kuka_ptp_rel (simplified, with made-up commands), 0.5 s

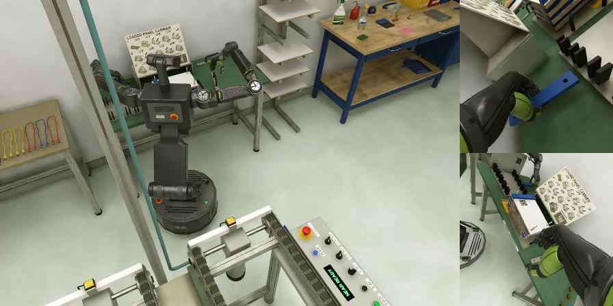R joints 111 78 -72 113 125 -87 -19, 345 -274 1164, 1 1 -100, 43 90 1, 51, tips 15 14 124, 21 80 126, 4 79 125, -13 80 121, -28 82 109. L joints 86 56 -101 33 138 -80 -92, 528 510 906, 0 0 -100, -47 88 0, 25, tips 16 -25 124, 21 -66 126, 4 -65 125, -13 -64 122, -27 -62 110. Torso joints 403. Base. Camera -1598 -478 2442, 68 5 -73, 5 -100 -1

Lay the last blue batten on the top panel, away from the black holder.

R: GRIP(51.0)
L: PTP_REL {A1 12.84, A2 12.69, A3 1.41, A4 29.28, A5 -9.58, A6 1.86, A7 19.97}
L: GRIP(9.9)
L: SET_thumb({thumb_x -0.1, thumb_y -2.1, thumb_z -1.0})
